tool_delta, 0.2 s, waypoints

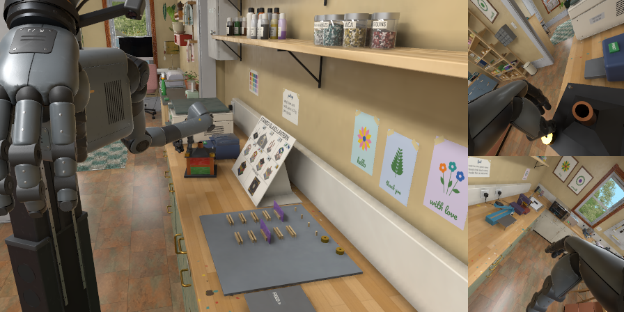R -160 129 335, -1 100 0, 19 0 -98, 96, tips 17 -13 122, 29 106 123, 6 107 125, -18 107 121. L -230 536 1654, 0 100 0, 83 0 -56, 22, tips 20 -29 123, 25 -68 124, 6 -68 125, -13 -40 67. Base. Camera 660, 0 32 95, 100 0 0

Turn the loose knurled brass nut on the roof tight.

R499502501500500500500t500500500 L498513499500500500504t497504501i500500500m500500500r500500500 B500500500
